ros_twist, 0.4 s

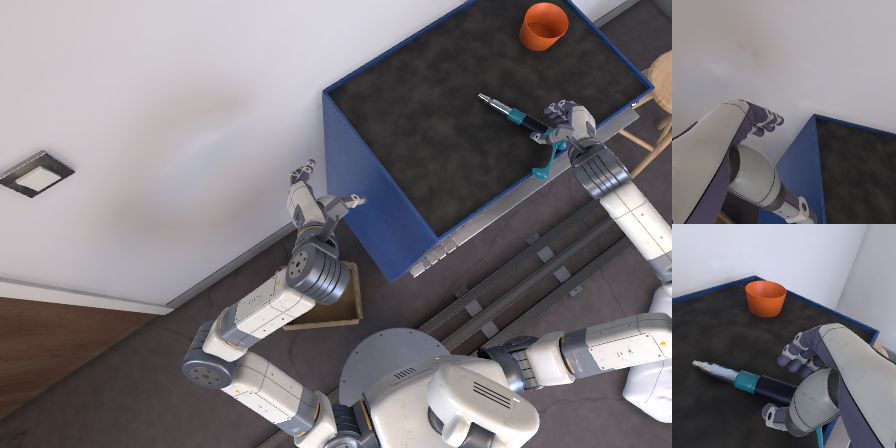R 544 -430 1037, 50 18 -85, 58 -79 17, 47, tips 15 16 124, 21 78 125, 4 79 125, -12 79 122, -27 80 109. L 525 71 1171, 37 -70 -61, -82 -55 13, 96, tips 15 12 123, 21 -106 124, 4 -106 125, -13 -107 122, -28 -104 102. Base. Camera 273 160 1924, 23 -8 -97, -34 -94 0

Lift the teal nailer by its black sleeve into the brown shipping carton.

right_twist: {linear: {x: 0.065, y: -0.016, z: -0.083}, angular: {x: -0.01, y: -0.01, z: 0.02}}
right_gripper: {position: 0.045}
right_thumb: {thumb_x: -0.001, thumb_y: -0.013, thumb_z: 0.000}
right_index: {index_x: 0.000, index_y: 0.003, index_z: 0.000}
right_middle: {middle_x: 0.000, middle_y: -0.006, middle_z: 0.000}
right_ring: {ring_x: 0.000, ring_y: 0.000, ring_z: 0.000}
right_little: {little_x: 0.000, little_y: 0.000, little_z: 0.000}
left_twist: {linear: {x: 0.000, y: 0.000, z: 0.000}, angular: {x: 0.00, y: 0.00, z: 0.00}}
left_gripper: {position: 0.096}
left_thumb: {thumb_x: 0.000, thumb_y: 0.000, thumb_z: 0.000}
left_index: {index_x: 0.000, index_y: 0.000, index_z: 0.000}
left_middle: {middle_x: 0.000, middle_y: 0.000, middle_z: 0.000}
left_ring: {ring_x: 0.000, ring_y: 0.000, ring_z: 0.000}
left_little: {little_x: 0.000, little_y: 0.000, little_z: 0.000}
cmd_vel: {linear: {x: 0.000, y: 0.000}, angular: {z: 0.000}}
